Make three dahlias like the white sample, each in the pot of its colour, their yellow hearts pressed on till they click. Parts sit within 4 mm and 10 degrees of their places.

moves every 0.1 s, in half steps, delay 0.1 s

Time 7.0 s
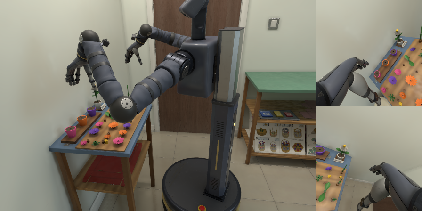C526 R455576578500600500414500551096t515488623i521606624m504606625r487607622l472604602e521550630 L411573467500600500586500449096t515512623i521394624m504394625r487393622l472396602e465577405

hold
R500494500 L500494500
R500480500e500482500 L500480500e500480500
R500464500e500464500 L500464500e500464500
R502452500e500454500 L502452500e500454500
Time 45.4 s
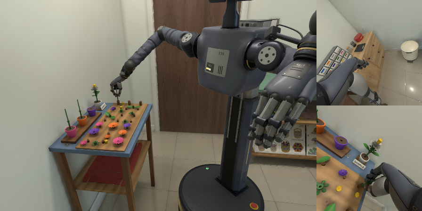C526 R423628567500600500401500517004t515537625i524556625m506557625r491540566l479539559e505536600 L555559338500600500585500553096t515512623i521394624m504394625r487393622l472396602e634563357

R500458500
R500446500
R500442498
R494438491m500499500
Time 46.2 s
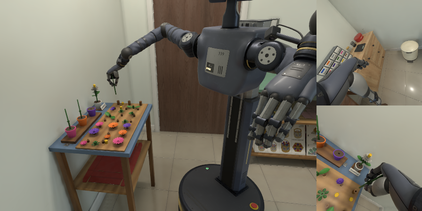C526 R418604561499600500401499517004t515537625i524556625m506556625r490540566l479539559e506535600 L555558338500600500585500553096t515512623i521394624m504394625r487393622l472396602e634563357

R426488412
R420502407
R423504408
R428518413
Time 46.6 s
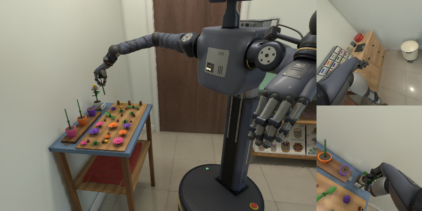C526 R402601543500600499401500517004t515537625i524556625m506556625r490540566l479539559e487551588 L554559338500600500585500553096t515512623i521394624m504394625r487393622l472396602e634564357

R437536421e431550425
R455546443
R471542468
R489528488
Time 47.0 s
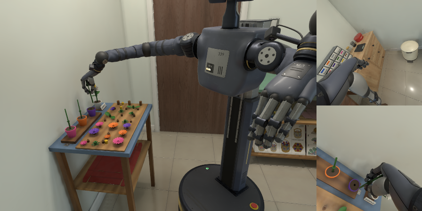C526 R390608528500600500401500517004t515537625i524556625m506556625r490540566l479539559e477559576 L554559338500600500585500553096t515512623i521394624m504394625r487393622l472396602e634563357

hold
hold
R500500500
hold
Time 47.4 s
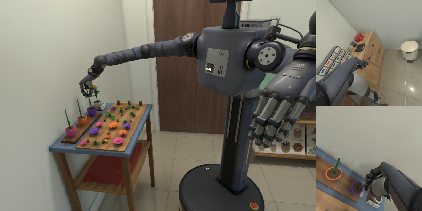C526 R390611527500600500401500517004t515537625i524556625m506556625r490540566l479539559e476560575 L555559338500600500585500553096t515512623i521394624m504394625r487393622l472396602e634563357

hold
hold
R497508497
R493518496
R493522496
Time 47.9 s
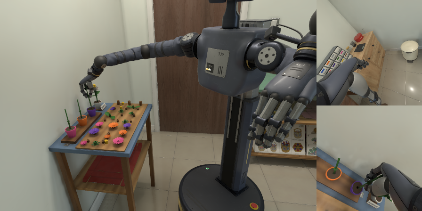C526 R389612527500600500401500517004t515537625i524556625m506556625r490540566l479539559e476561574 L555558338500600500585500553096t515512623i521394624m504394625r487393622l472396602e634563357

R496520499
R500520500
R502518501
hold
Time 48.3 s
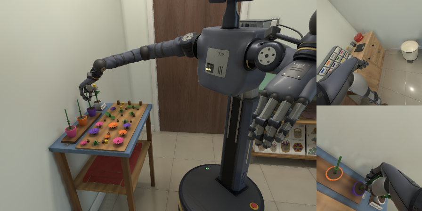C526 R388617526500600500401500517004t515537625i524556625m506556625r490540566l479539559e476562574 L555559338500600500585500553096t515512623i521394624m504394625r487393622l472396602e634563357

R500504500
hold
hold
hold
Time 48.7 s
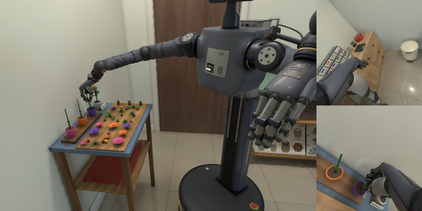C526 R388618526500600500401500517004t515537625i524556625m506556625r490540566l479539559e476562574 L555559338500600500585500553096t515512623i521394624m504394625r487393622l472396602e634563357

R502510501
R505520503
R505526503
R504524501t500496499i500504500m500504500
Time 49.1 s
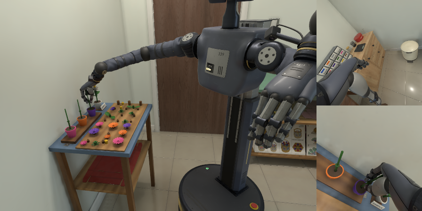C526 R389621527500600500401500517004t515537625i524556625m506556625r490540566l479539559e476563574 L555559338500600500585500553096t515512623i521394624m504394625r487393622l472396602e634563357

R502516501t500491499i500509500m500510500
Rt500491500
hold
Ri500502500
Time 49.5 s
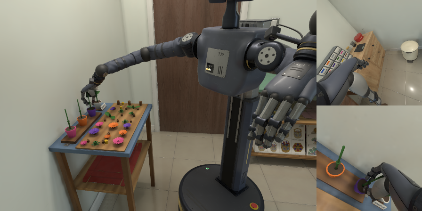C526 R389623527500600500401500517022t515528624i524565625m506566625r490540566l479539559e476564574 L555559338500600500585500553096t515512623i521394624m504394625r487393622l472396602e634563357

hold
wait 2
R500474500
R500450500
R502432500
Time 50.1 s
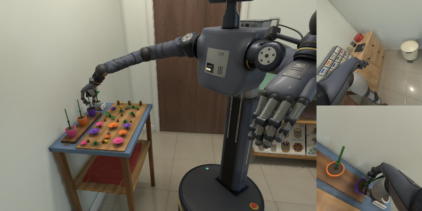C526 R389620527499600500401499517023t515528625i524566625m506566625r490540566l479539559e476562575 L554559338500600500585500553096t515512623i521394624m504394625r487393622l472396602e634563357

R502426500
R500422500
R501424498501500498500
R517426494503496497500
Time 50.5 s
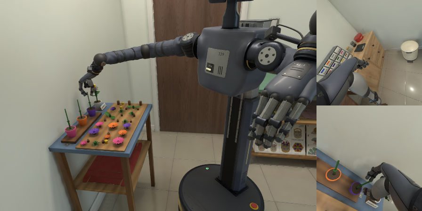C526 R390604527499600500401500517023t515528625i524566625m506566625r490540566l479539559e476558575 L555559338500600500585500553096t515512623i521394624m504394625r487393622l472396602e634563357

R538432486506492499500
R564450477510488498500
R581480471514484497500e516482523
R572530473514482497500e515492519
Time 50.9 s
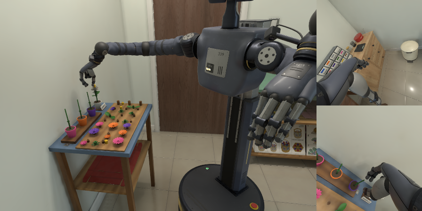C526 R400591523501600506400500510023t515528625i524566625m506566625r490540566l479539559e478554579 L555559338500600500585500553096t515512623i521394624m504394625r487393622l472396602e634563357

R553578480513480495500e511506512
R539604484513480495500
R536606487514482497500
R536600487512482497500
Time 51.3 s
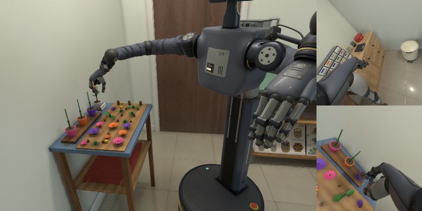C526 R411608520502599516400502496023t515528625i524566625m506566625r490540566l479539559e480557580 L554559338500600500585500553096t515512623i521394624m504394625r487393622l472396602e634563357

R534590487512484497500
R526570489510488498500
R516550492506492499500
R508526498502496500500
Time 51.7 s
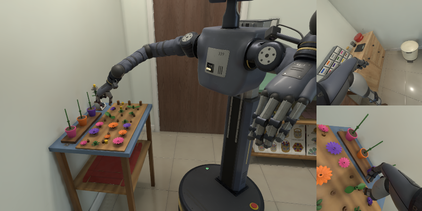C526 R417625517501597524401505485023t515528625i524566625m506566625r490540566l479539559e480562579 L555559338500600500585500553096t515512623i521394624m504394625r487393622l472396602e634563357

hold
hold
hold
hold
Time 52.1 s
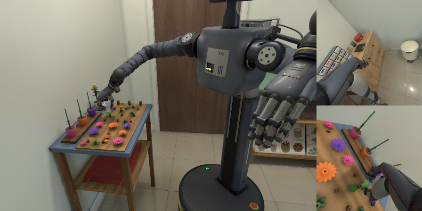C526 R418627517501597524401505484023t515528625i524566625m506566625r490540566l479539559e480562579 L555559338500600500585500553096t515512623i521394624m504394625r487393622l472396602e634563357

R501520504
R501542510501500498500
R501548512
R501540510
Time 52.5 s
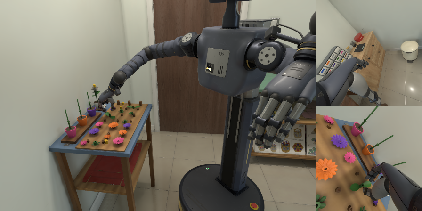C526 R418634519503597525401507485023t515528625i524566625m506566625r490540566l479539559e480564579 L555559338500600500585500553096t515512623i521394624m504394625r487393622l472396602e634563357

R502536508
R501530506
R501518504
hold
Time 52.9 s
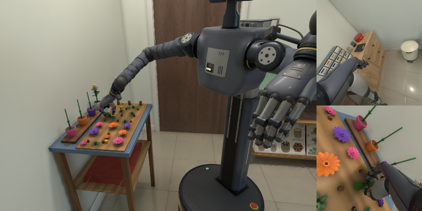C526 R418640520502597525401507484023t515528625i524566625m506566625r490540566l479539559e481566578 L555559338500600500585500553096t515512623i521394624m504394625r487393622l472396602e634563357

R500500502
Rt500506500i500496500m500496500
hold
Rt500506500i500495500m500495500
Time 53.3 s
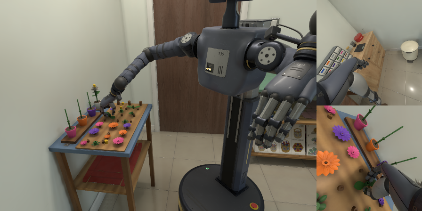C526 R418640521502597525401506484016t515532625i524563625m506563625r490540566l479539559e481565579 L555559338500600500585500553096t515512623i521394624m504394625r487393622l472396602e634563357

Rt500505500i500495500m500495500
Rt500505500i500495500m500495500
Rt500505500i500495500m500495500
Rt500501500i500495500m500499500
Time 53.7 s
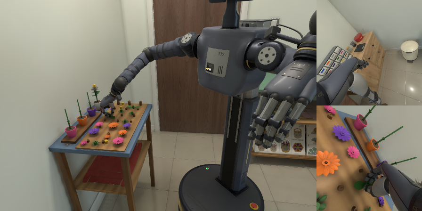C526 R418640521502597525401506484007t515536625i524558626m507558626r490540566l479539559e481565579 L555559338500600500585500553096t515512623i521394624m504394625r487393622l472396602e634563357

Rt500504498i500499499m500499499
Rt501509497i499498499m500497498r500500498l500500499
Rt501512496i499497498m499495498r500500497l501500497
Rt501509498
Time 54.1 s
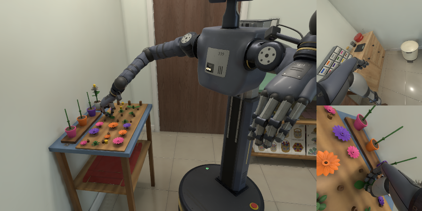C526 R418640521502597525401506484005t515538624i524557625m506558625r491540564l479539558e481565579 L555559338500600500585500553096t515512623i521394624m504394625r487393622l472396602e634563357

Rr500500497l501501497
Rr500500497
Rt501508497l500500498
Rr499500497l500500498
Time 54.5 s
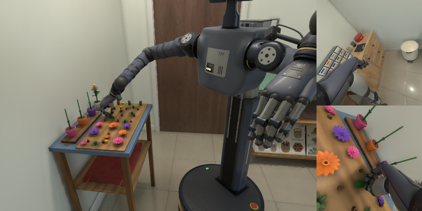C526 R418640521502597525401506484004t515538625i524557625m506558625r491540561l479540555e481565579 L555559338500600500585500553096t515512623i521394624m504394625r487393622l472396602e634563357

R500496500i499496499l500500498
R500480498r500501497l500501498
R497462497i499495499l500501498
R491452488500504502500t500508497i499495498r500501498e490484494
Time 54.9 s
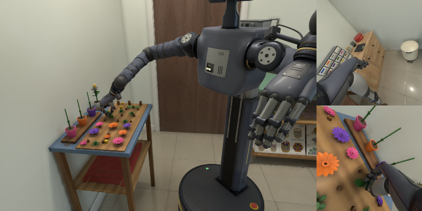C526 R418636520502597525401506485003t516539624i524557625m506557625r490541558l479540552e481564579 L554559338500600500585500553096t515512623i521394624m504394625r487393622l472396602e634563357

R483450475499512502500r500501499l500501499
R473442457495524503500t500509497m500495498
R463434445491536506500r499501499l500501499
R457426439490544509500t500510497r499501499
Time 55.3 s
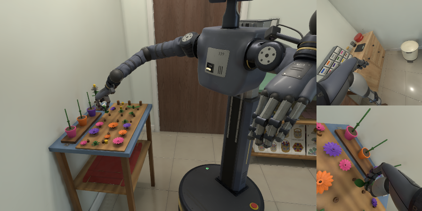C526 R413624512503598521400503501003t515538624i524556625m506557625r490542557l478542551e475565572 L555558338500600500585500553096t515512623i521394624m504394625r487393622l472396602e634563357

R455424435490548509500
R451426430490548509500r500501499
R448432427492548508500
R448438425492548508500
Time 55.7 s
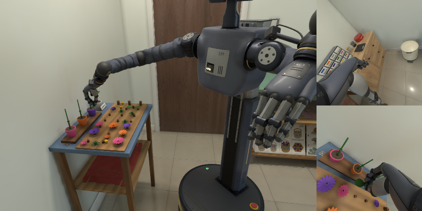C526 R402608497503599512407498536003t515539624i524557625m506557625r490543556l478542551e466567551 L555558338500600500585500553096t515512623i521394624m504394625r487393622l472396602e634563357

R447444421490548509500
R449450422490544511500e474472373
R451458428492542510500e484462374
R460468442494534508500
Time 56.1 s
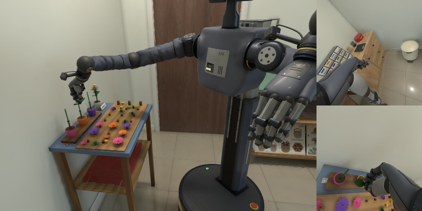C526 R391597480500600504425497566003t515539624i524557625m506557625r490543556l478542551e460561524 L555559338500600500585500553096t515512623i521394624m504394625r487393622l472396602e634563357

R473478459495522505500
R485490481499510502500
hold
R499500502500500502500
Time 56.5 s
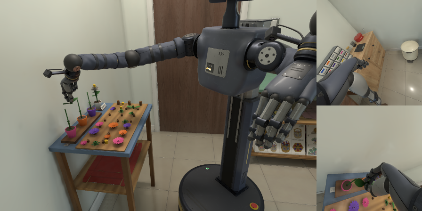C526 R387594474499600503432497573003t515539624i524557625m506557625r490543556l478542551e460557513 L555559338500600500585500553096t515512623i521394624m504394625r487393622l472396602e634563357

R500500502
hold
hold
hold
Rt499509497i498494498m500495497
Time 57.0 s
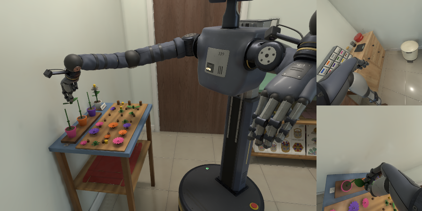C526 R387594474498600503432496573003t515539624i524557625m506557625r490543556l478542551e460558513 L555559338500600500585500553096t515512623i521394624m504394625r487393622l472396602e634564357

hold
hold
R482504488504486499500
R465510476506472499500
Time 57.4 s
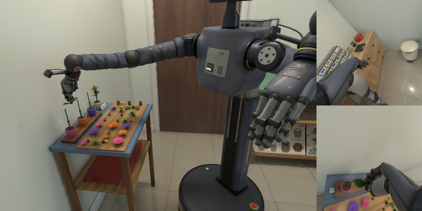C526 R387594474498600503431496572003t515538624i523556625m506557624r490543556l478542551e461557512 L555559338500600500585500553096t515512623i521394624m504394625r487393622l472396602e634564357

R465512476506472499500
R475512482504480501500
R487510491502488501500
R495514497
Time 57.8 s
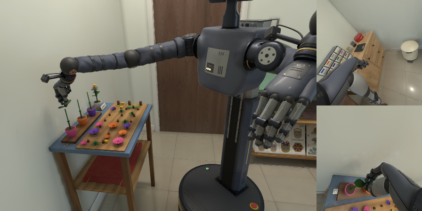C526 R380597470498600507419494559003t515538624i523556625m506557624r490543556l478542551e462556507 L555559338500600500585500553096t515512623i521394624m504394625r487393622l472396602e634564357

R500516500500500500500
R500518500
R500528500
R500542500
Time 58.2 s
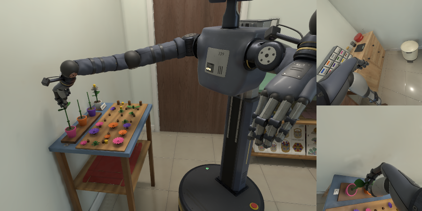C526 R380601470498600507419494558003t515538624i523556625m506557624r490543556l478542551e462558506 L555559338500600500585500553096t515512623i521394624m504394625r487393622l472396602e634564357

R500554502
R499558502
R500552500
R500540500
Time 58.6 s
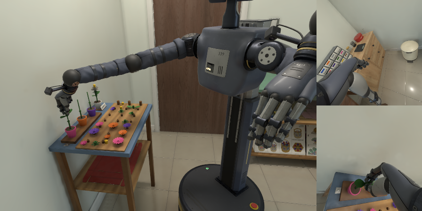C526 R380612470498600507419494558003t515538624i523556625m506557624r490543556l478542551e463563504 L555559338500600500585500553096t515512623i521394624m504394625r487393622l472396602e634564357

R502522500
hold
hold
hold
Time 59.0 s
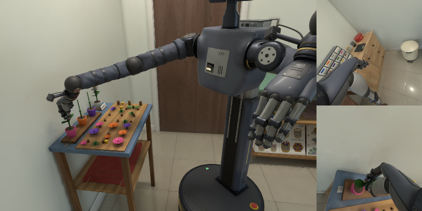C526 R380616470498600507419494558003t515538624i523556625m506557624r490543556l478542551e464565504 L555559338500600500585500553096t515512623i521394624m504394625r487393622l472396602e634564357

hold
hold
Rt499507498i499496499m500496499
Rt500502499i500499499m500499499
Rt500499500i500501500m500501500
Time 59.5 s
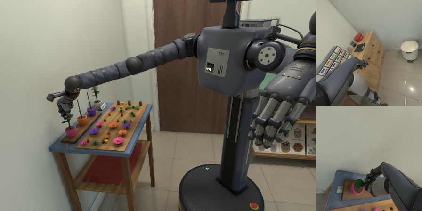C526 R380616470498600507419494558004t515538624i523557625m506557625r490543556l478542551e464565504 L555559338500600500585500553096t515512623i521394624m504394625r487393622l472396602e634564357

Rt500498500i500502500m500502500
Rt500497500i500503500m500503500
Rt500497500i500503500m500503500
Rt500497500r500500501
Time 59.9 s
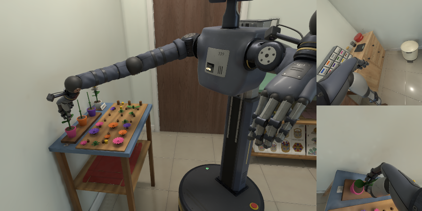C526 R380616470498600507419494558011t515535624i523560625m506561625r490543556l478542551e464565504 L555559338500600500585500553096t515512623i521394624m504394625r487393622l472396602e634564357

Rt500497500r500499502l500499501
Ri500501500r500498506l501498505
Rr500499504l500498504
Rm501500500r500499506l501499506
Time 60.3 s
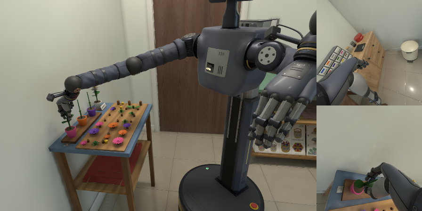C526 R380616470498600507419494558015t514532624i524561625m506562625r490541560l478540554e464565504 L555559338500600500585500553096t515512623i521394624m504394625r487393622l472396602e634564357

Rr500499505
Rl501500504
R500496500r500500502l500500502
R500474500m500501500
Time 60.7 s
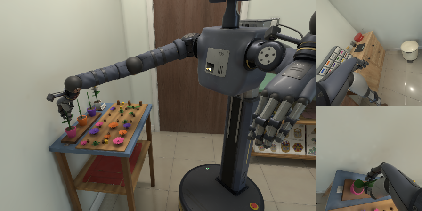C526 R380616470498600507419494558015t515532624i524562625m507561625r490540566l479539559e464564504 L555559338500600500585500553096t515512623i521394624m504394625r487393622l472396602e634564357

R500446500
R500428500
R503422503t500496500i500504500m500504500e490464517
R516424514498492499500e483472556
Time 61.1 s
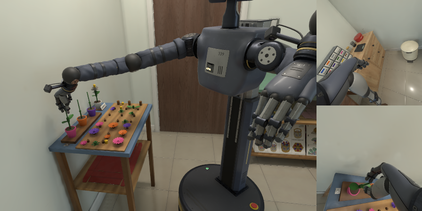C526 R380602470498600507419494558017t514531624i524562625m507563625r490540566l479539560e462559507 L555559338500600500585500553096t515512623i521394624m504394625r487393622l472396602e634564357

R533432531493482498500e482492598
R550450549490474494500
R560468559488468495500
R568488565486464495500
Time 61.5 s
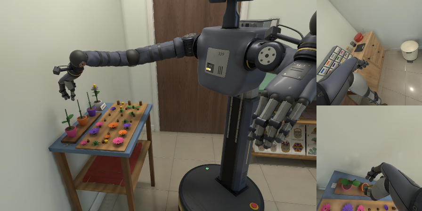C526 R390591479499600500410499543023t514528624i524565625m507566625r490540566l479539560e460560532 L554559338500600500585500553096t515512623i521394624m504394625r487393622l472396602e634564357

R576514569486460493500
R580538572485456491500
R578552573483454492500e562504647
R578558573483454492500e573484640
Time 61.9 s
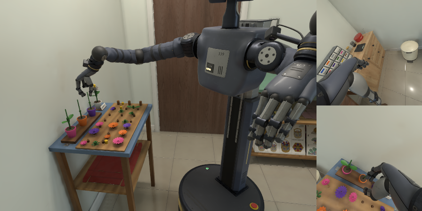C526 R406597493504599491401506513023t514528624i524566625m507566625r490540566l479539560e470563563 L555559338500600500585500553096t515512623i521394624m504394625r487393622l472396602e634564357

R578560571483454492500
R578560569482456492500
R578558569482456492500
R578560571483454492500
